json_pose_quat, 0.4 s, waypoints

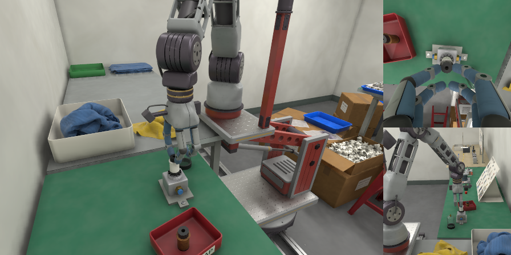R 628 331 116, 0 -1 -100, 10 -100 1, 19, tips 18 -18 146, 18 17 147, -18 10 140, -18 -10 140. Camera 798 779 433, -36 -81 -45, -92 40 1
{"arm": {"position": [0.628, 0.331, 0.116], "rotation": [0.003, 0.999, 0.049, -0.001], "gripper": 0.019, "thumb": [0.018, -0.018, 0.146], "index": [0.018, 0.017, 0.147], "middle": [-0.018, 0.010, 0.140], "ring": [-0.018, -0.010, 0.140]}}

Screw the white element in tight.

{"arm": {"position": [0.629, 0.332, 0.124], "gripper": 0.032, "thumb": [0.019, -0.027, 0.145], "index": [0.018, 0.026, 0.145], "middle": [-0.018, 0.023, 0.144], "ring": [-0.018, -0.023, 0.144]}}
